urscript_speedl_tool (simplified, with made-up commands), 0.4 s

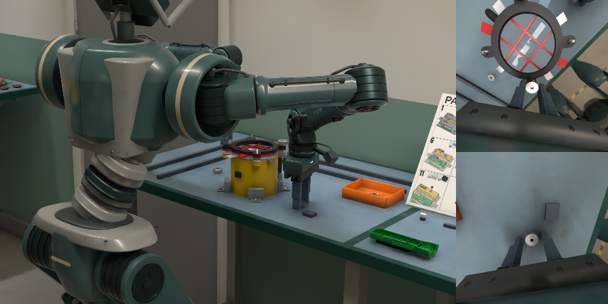R 186 644 1778, 0 100 0, -48 0 -88, 38. L 0 515 1899, 0 100 1, -28 1 -96, 25. Base. Camera 659, 0 28 96, 100 -1 0

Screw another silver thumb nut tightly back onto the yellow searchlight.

right: speedl(in_tool([0.000, 0.000, 0.000, 0.00, 0.00, 0.00]), a=5)
right: rq_move(167)
left: speedl(in_tool([0.001, 0.000, 0.000, 0.00, 0.00, -0.20]), a=5)
left: rq_move(206)
set_base([0.000, 0.000, 0.000])
